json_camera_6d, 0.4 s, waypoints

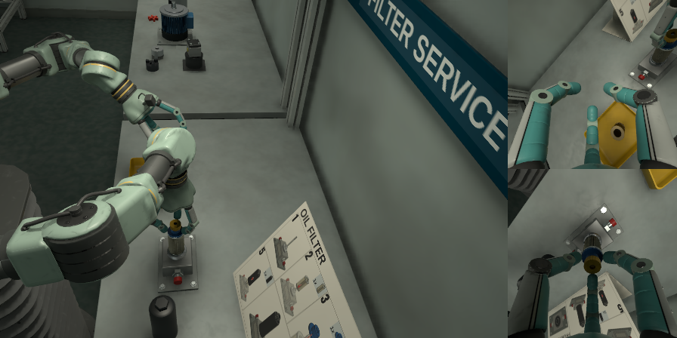R -186 130 957, -10 72 68, 87 -26 41, 38, tips 0 -27 147, 24 13 147, -23 14 146. L -209 -83 1052, 66 65 38, -23 65 -72, 40, tips 0 28 147, 25 -14 147, -24 -14 146. Base. Camera 931, 10 -72 -68
{"right": {"position": [-0.186, 0.130, 0.957], "rotation": [-0.474, -0.639, 0.606, 0.875, -0.264, 0.406], "gripper": 0.038, "thumb": [0.000, -0.027, 0.147], "index": [0.024, 0.013, 0.147], "middle": [-0.023, 0.014, 0.146]}, "left": {"position": [-0.209, -0.083, 1.052], "rotation": [0.719, -0.388, -0.577, -0.228, 0.652, -0.723], "gripper": 0.040, "thumb": [0.000, 0.028, 0.147], "index": [0.025, -0.014, 0.147], "middle": [-0.024, -0.014, 0.146]}, "base": [0.000, 0.000, 0.000]}

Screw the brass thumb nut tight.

{"right": {"position": [-0.186, 0.130, 0.957], "rotation": [-0.691, -0.544, 0.477, 0.716, -0.423, 0.555], "gripper": 0.038, "thumb": [0.000, -0.027, 0.147], "index": [0.024, 0.013, 0.147], "middle": [-0.023, 0.014, 0.146]}, "left": {"position": [-0.209, -0.083, 1.052], "rotation": [0.719, -0.388, -0.577, -0.228, 0.652, -0.723], "gripper": 0.041, "thumb": [0.000, 0.028, 0.147], "index": [0.026, -0.015, 0.147], "middle": [-0.025, -0.014, 0.146]}, "base": [0.000, 0.000, 0.000]}
